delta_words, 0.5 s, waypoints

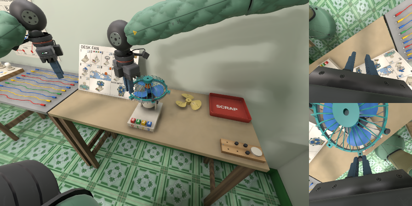R -107 309 451, 0 100 0, 70 0 -71, 12. L -413 263 502, 0 100 0, -48 0 88, 28. Camera 510, 0 65 76, 100 0 0

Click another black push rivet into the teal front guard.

R down 13 away 1 close 12 L right 0
